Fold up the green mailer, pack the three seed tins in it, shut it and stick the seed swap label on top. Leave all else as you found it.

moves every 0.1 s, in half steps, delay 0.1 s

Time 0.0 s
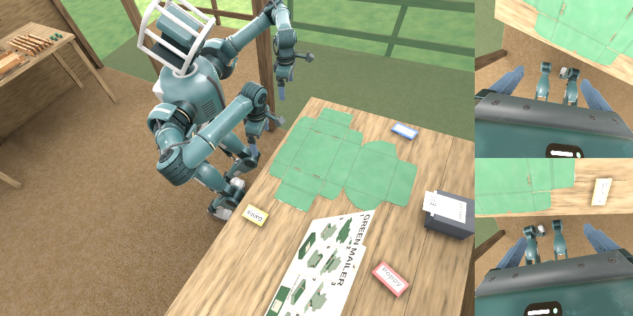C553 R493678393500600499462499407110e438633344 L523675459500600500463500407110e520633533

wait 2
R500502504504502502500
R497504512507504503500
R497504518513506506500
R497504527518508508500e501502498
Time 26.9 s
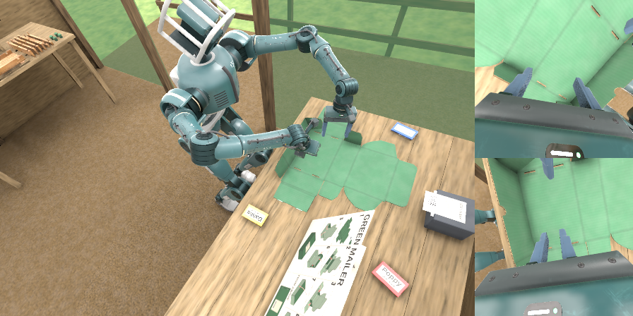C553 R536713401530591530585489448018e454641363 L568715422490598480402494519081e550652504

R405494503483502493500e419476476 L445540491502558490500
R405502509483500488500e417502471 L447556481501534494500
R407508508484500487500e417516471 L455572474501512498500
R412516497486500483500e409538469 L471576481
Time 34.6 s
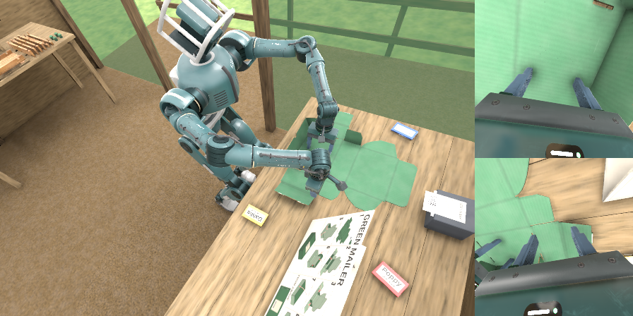C553 R543720363507599510448513416064e464651366 L554732417492599485414501551080e548660497

R556568507479500484500
R536564511486500487500
R519550511
R510530511
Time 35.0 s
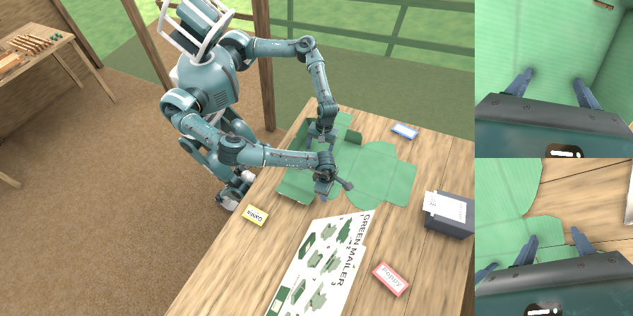C553 R552733365516599499449508415064e471658372 L554732417492599485414501551080e548660497

R513512516
R515508520500500500500
R514506519e514496513
R510502513
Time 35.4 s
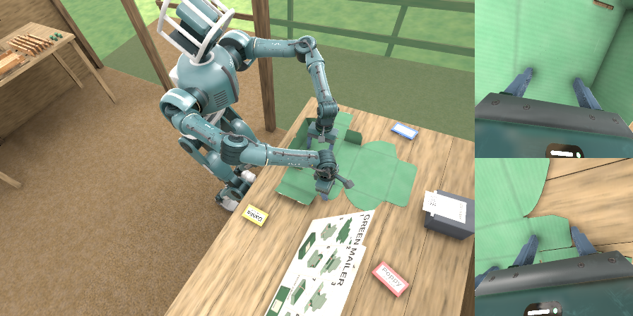C553 R554734367516599498448506415065e473660373 L554732417492599485414501551080e548660497

R509494510
R509484510
R510476513
R511470516505498498500
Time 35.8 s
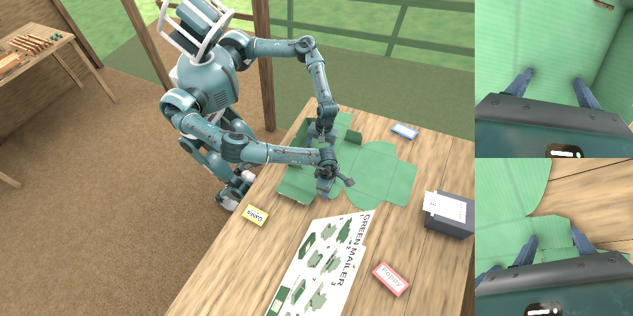C553 R554732368515599497448506415065e474658374 L554732417492599485414501551080e548659497

R515464522509498495500
R519462528512498492500
R524460536515498491481
R528464545520496489500 L496532500
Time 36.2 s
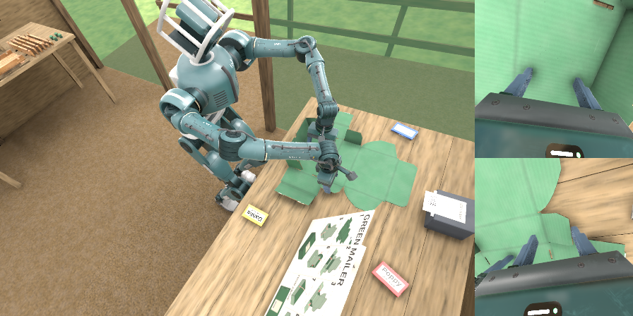C553 R556723371518598502449511415065e473655374 L554732417492599485414501551080e548660497

R533472554525494487460e501498503 L497532503
R537498555529494484460 L498532504
R537528555529494484460 L499532506
R532560547523496488461
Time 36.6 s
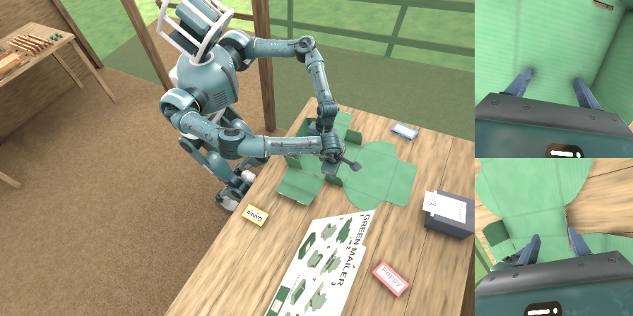C553 R562715381528594518453529417049e473653374 L554732417492598484414501551080e548660497

R526580535517498492500
R523566527512498492500
R516554518507498494500
R509538508
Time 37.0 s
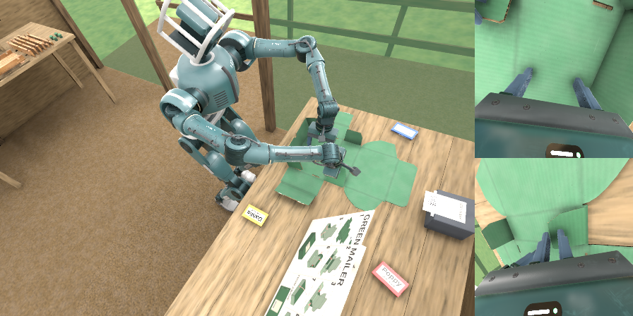C553 R567728389533590528457541419015e475664375 L554732417492598484414501551080e548660498

R504516502
hold
hold
R498464499489482500529e500466500 L501508503e500514500
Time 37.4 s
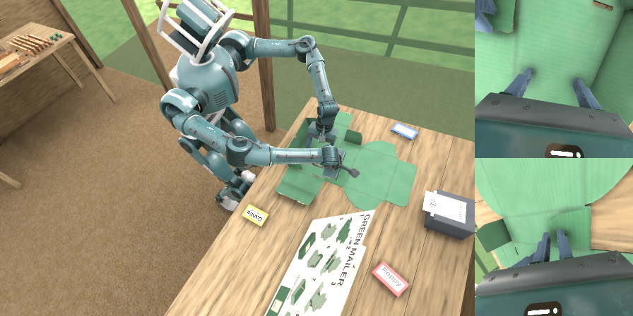C553 R567731389533590529458542419015e476666376 L554732417492598484414501551080e548660498

R490426502477464499540 L505482504504498502484e500490500
R480422507471450496540 L515442515501490503500e504466517
R465446511474440495540 L525410528501480503500e506450531
R458462512476430496540 L539414545504466506500e508454547
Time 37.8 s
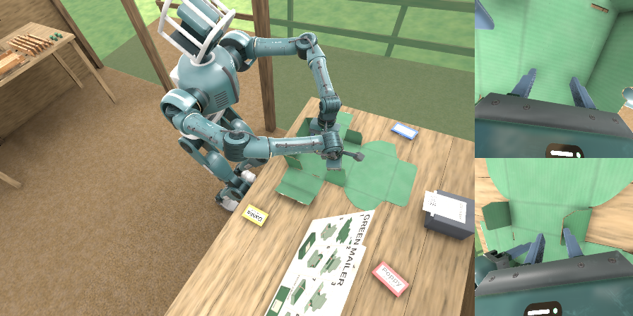C553 R564719390527593523484528405041e475657376 L556724419492598485412500547064e549657499

R453478517477426499534 L547432557506454507500e508462551
R460496526478426499500 L554444567507446505500e507466555
R466506538482426497500 L558452573508442506500e504470556
R472518545485424495500 L553482579508438506500e505484559
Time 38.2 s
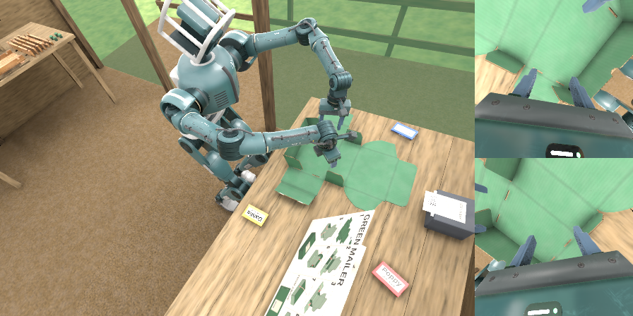C553 R555715395517597519537512408077e472652373 L567709432492599486401494513064e550648510

R475524548485424495500 L548514586510432507500e505496563
R480532552485432495500 L545532592510430507500e505504563
R483540554488444497500 L545536592511428505500e502504562
R492558553494466499500 L541546587510430502500e501508553
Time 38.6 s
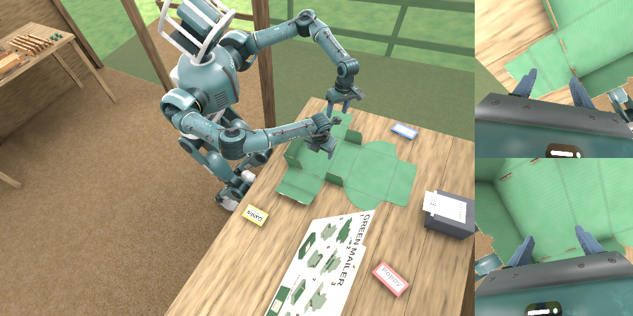C553 R550720406511598516579501439080e473653374 L577712451493599489408489462064e552646524

R502574551 L537558581510430502500
R504574537 L532570573510430502500
R503562514 L523576558508438501500
R502536501 L513566532504462500500
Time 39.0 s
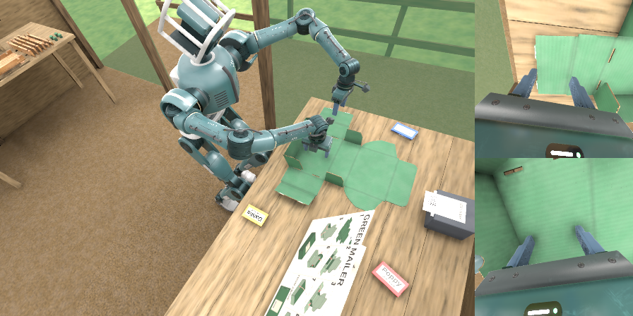C553 R550734415509598515585500448079e478660379 L585725468496600492440491421064e552649534

R500526500 L505550509e504518495
L503530499e502504490
Le501500494
Re501502503
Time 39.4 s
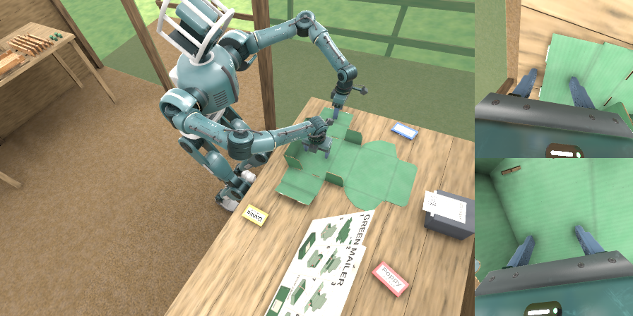C553 R550735415510598515585500447079e478661379 L586733470497600493449493414064e552653535

hold
hold
R499530502 L498510490
R498534504 L492508483
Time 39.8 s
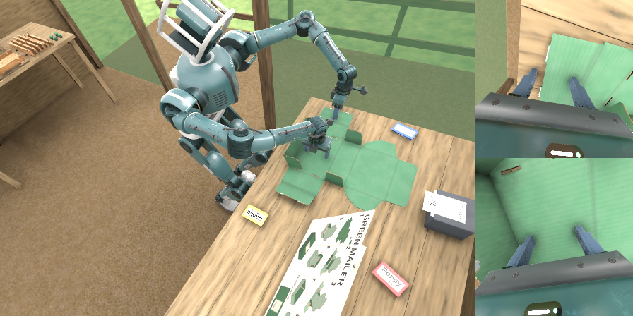C553 R550735415510598515585500447079e479660379 L586733470498600494449493414064e552652534

L487506475498502504500
L486506472
L493506482
hold
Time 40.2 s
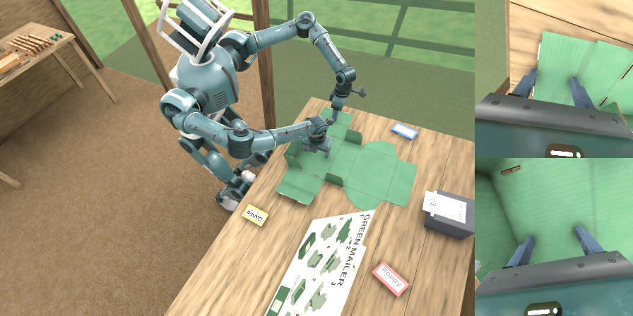C553 R550735415509598515585500447079e479660380 L584733467497600495449494414065e553652532

hold
L496500489
L496492489
L496484489
L495476487
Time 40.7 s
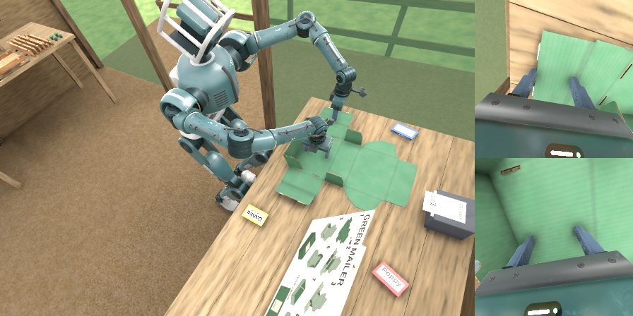C553 R550735415509599514585500447079e479660379 L584732467497600495449494414065e552652532

L494470484497500503500
L492466479493500506500
L488460473491502507500
L484458467488502508500
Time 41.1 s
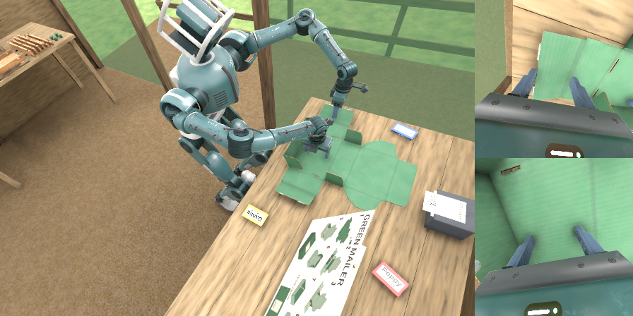C553 R550735415509599514585500447079e479660380 L583725466496600493450492414065e552650533

L480460456486500507500
L474466450485500509500e498484490
L472472444488502508500e499488482
R497534501 L477478447491504505540
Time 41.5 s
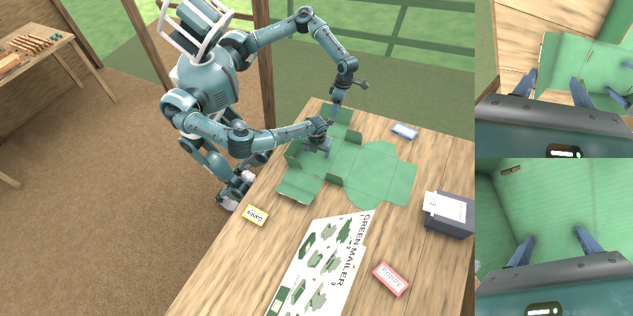C553 R550735415509598515585500447079e479660380 L578716458491599485450483415064e551647532

R496534498 L514478467499516497500
R494534498 L552476485504532491500
L555482478502552486500
L542488459499568482500e499502447
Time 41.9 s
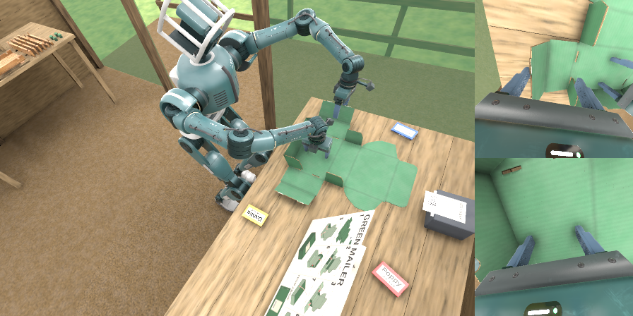C553 R550735414510598515585500447080e478660379 L583711452493599486436485425091e552646526

L532492451497576481500e497502446
L529494449497576481500
L526498450501576483500
L521504450505574485500
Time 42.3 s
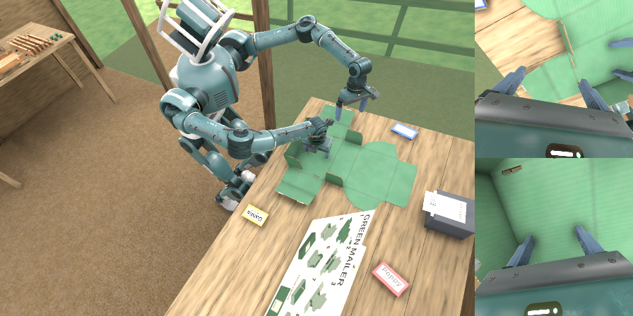C553 R550735414510598515585500447080e478660379 L589708442500599487404496471104e551648515

L515510450507574483500
L512514451509574484500e484512436
L512516451511576485500e479512432
L512516453510570487500
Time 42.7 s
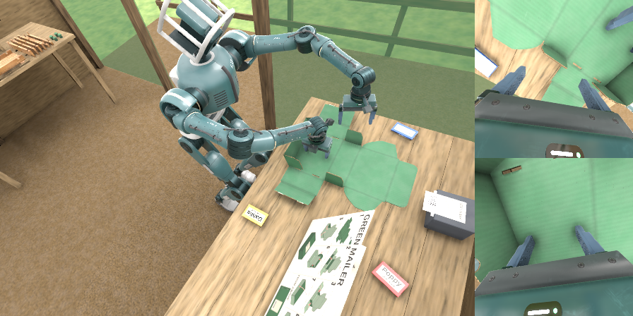C553 R550735414510598515585500447080e478660379 L592710431507599492404509526104e549651501

L506510470506542492500
L503504488503514497500
L504504500501502498500
hold
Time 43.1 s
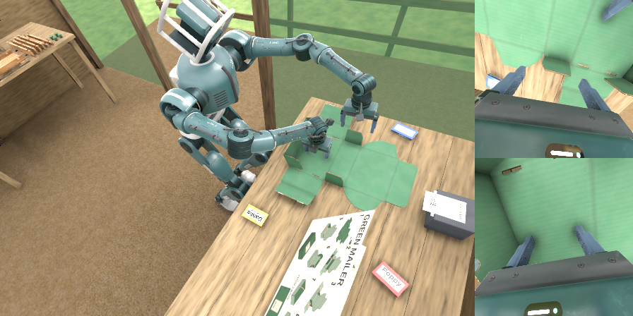C553 R550735414510598515585500447080e478660379 L592711426510599494415512551104e545654492

hold
R497534497 L500532496
R501534494 L498562495500502500500
L498576495
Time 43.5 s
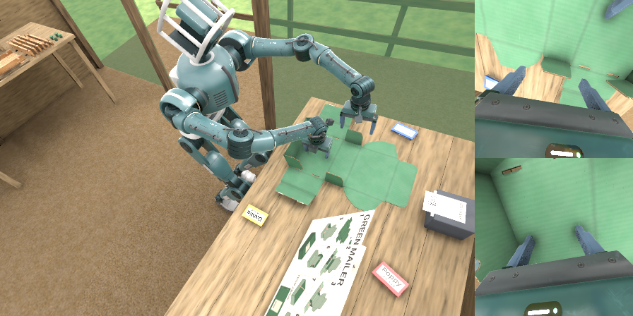C553 R550735414510598515585500447080e478660379 L592715426511599494415513551104e546655493

L497570497499502502500
L491546500
L486518507
L484504513e510480526
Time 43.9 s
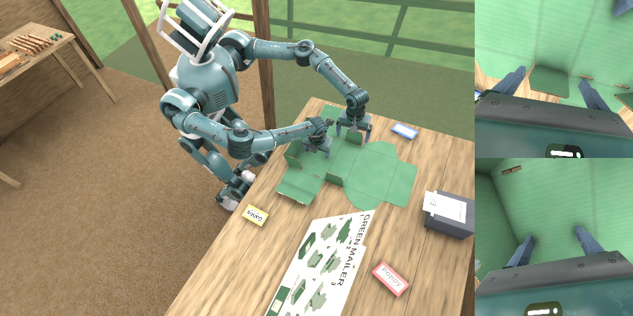C553 R550735414510598515585500447080e478660379 L590727426510599493416513552104e547661493

L482500512502500501500
L484496511
L482494512504500506500
L479486513505502509500
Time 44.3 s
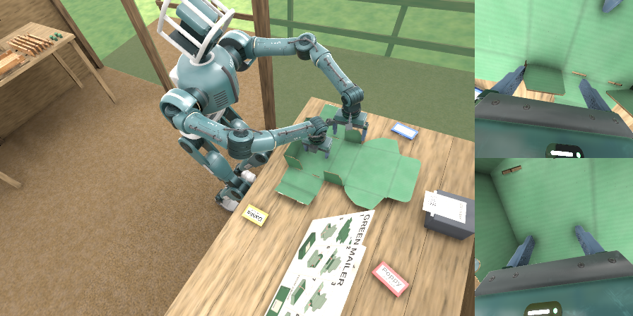C553 R550735414510598515585500447080e478660379 L587725429512599493416514552106e549657498

L475482513507502509500
L472480514510500513500
L472478514511500516500
L468476519511500520500
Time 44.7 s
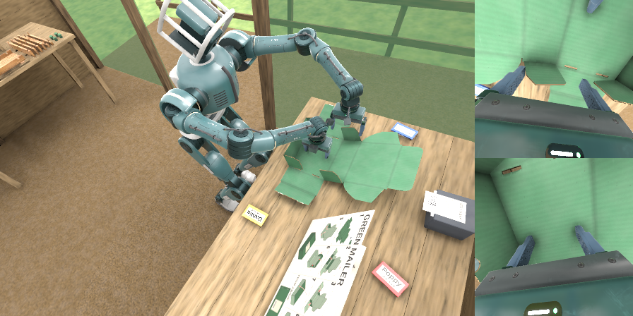C553 R550735414510598515585500447080e478660379 L583718431508600495415509552106e549654501

L464478524514502523500
L458482526518502525500
L456486527518500525500e498492495
L453496528514500523500e500492509
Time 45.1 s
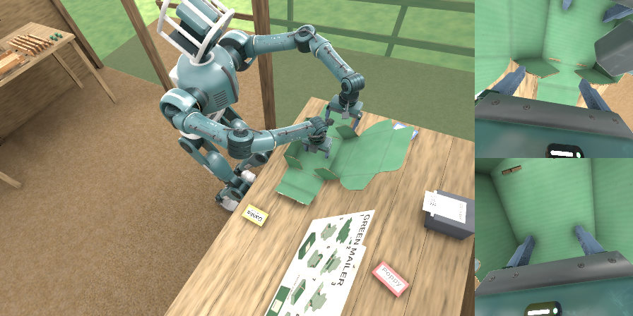C553 R550735414510598515585500447080e478660379 L576711435495600503415494553105e549651502

L454504530512500518500e505498518
L455514528509500515500e508502523
L461520525507500509494e507500525
L476524516500502500500e506498527
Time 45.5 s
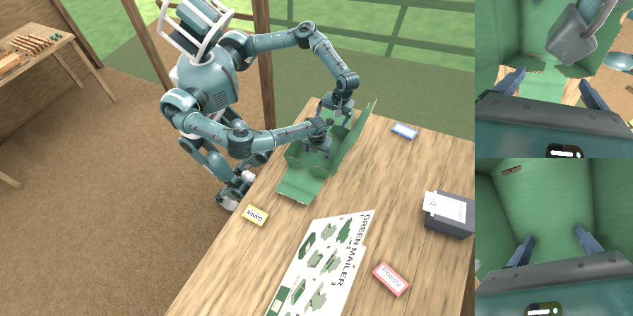C553 R550735414510598515585500447080e478660379 L566711441485599509416483552104e550649506

R498534495 L491524505495502491490
R497534497 L502522501492500488500
R495534496 L503520499493500491488
L505522498495500491500
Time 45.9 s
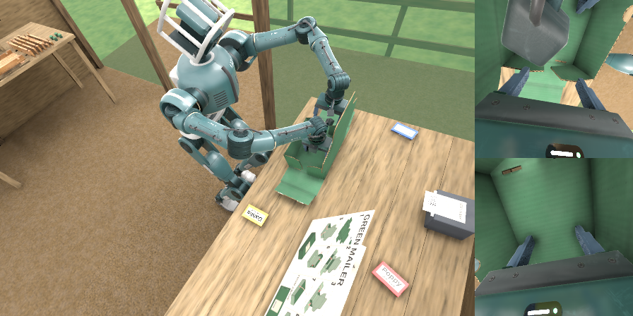C553 R550735414510598515585500447080e478660379 L564713443493600504415492552087e551648512

L506524496497500492485
L505526498498500495500
L505522498498500495500
L504522500
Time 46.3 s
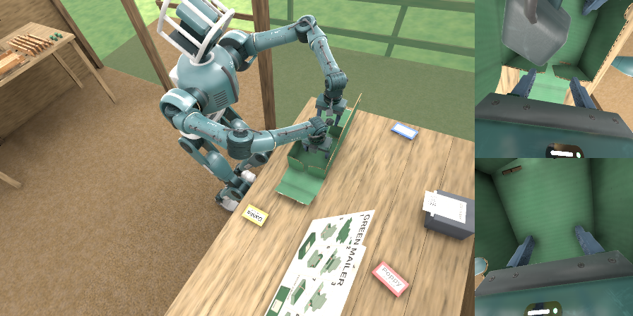C553 R550735414510598516585500447080e478660379 L566714442499600500415499553066e551647513

hold
L502522501
hold
R494530498
R496508498
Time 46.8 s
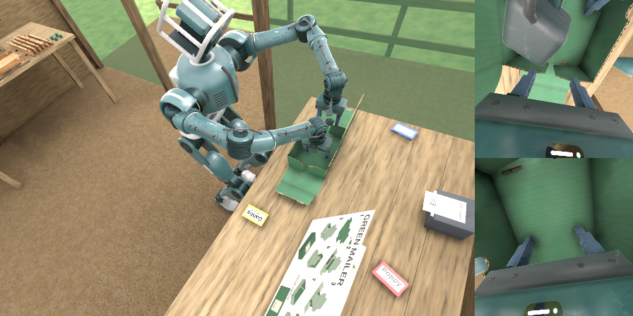C553 R550735414510598516585500447080e478660379 L566714441501600499415501553066e551647514

R496478500497500501460
R489438495496500498460
R481404488498500495460e471436477
R474402480498504495460
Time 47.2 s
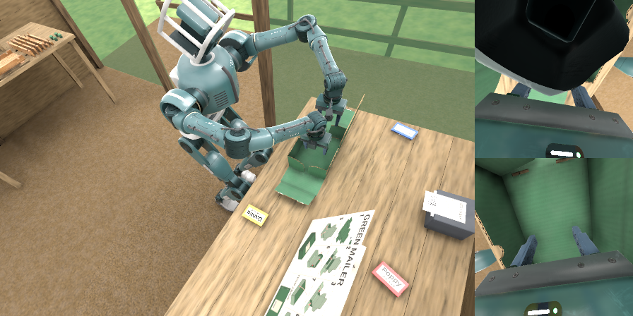C553 R548725414511598514585498447065e477657378 L566714441501600499415501552066e551647514

R469414471496510498460
R458446447498530506460
R446476422499550513460
R441494409500558515467e441480461
